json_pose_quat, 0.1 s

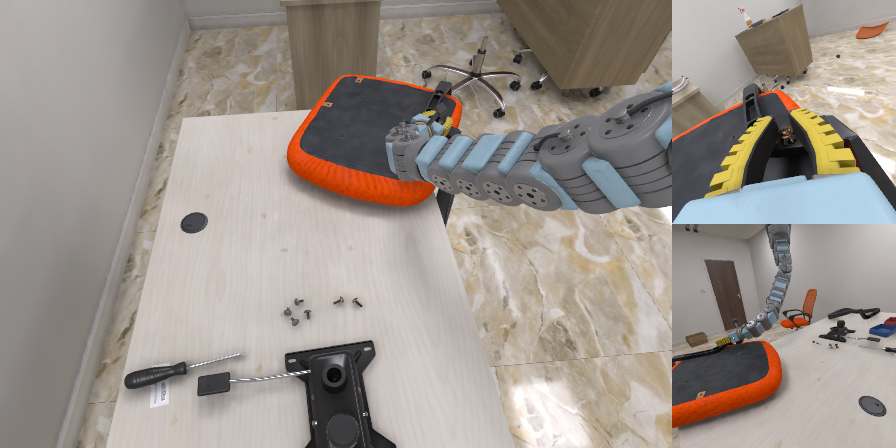R 626 -394 115, 4 -96 -27, -99 -1 -11, 16. Base. Camera 242 542 854, 40 -48 -78, -78 -63 -2
{"arm": {"position": [0.626, -0.394, 0.115], "rotation": [0.395, 0.542, -0.582, 0.459], "gripper": 0.016}, "base": [0.000, 0.000, 0.000]}

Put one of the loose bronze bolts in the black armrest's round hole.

{"arm": {"position": [0.625, -0.394, 0.114], "gripper": 0.012}}
